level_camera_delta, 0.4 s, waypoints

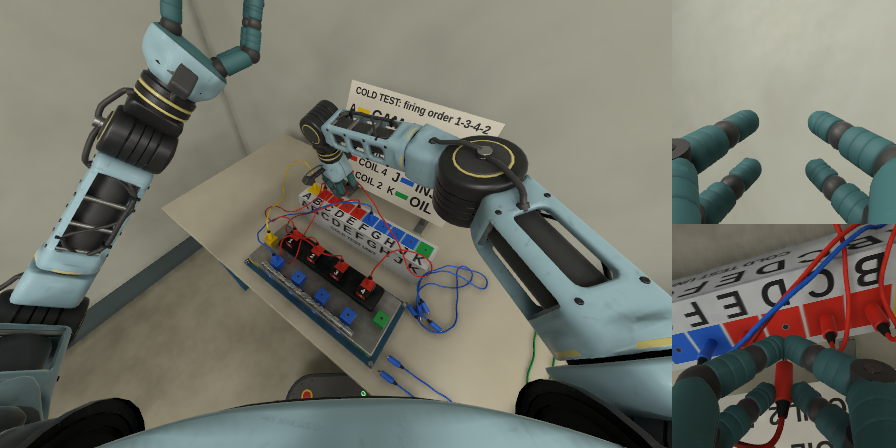R 18 449 474, 21 97 15, -62 2 79, 0, tips 19 -5 130, 19 6 130, -19 12 132, -19 -13 131. L -119 38 373, 65 -60 46, 60 78 18, 30, tips 19 23 131, 19 -24 131, -19 -24 131, -19 23 131. Base. Head -2 52. Camera 1459, 0 79 61, 100 0 0

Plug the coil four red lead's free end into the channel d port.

R501511504502500500500t500509496i500486493m500479490r500520491 L500500500500500500501t500501500i500500500m500500500r500500500 B500500500 E500500
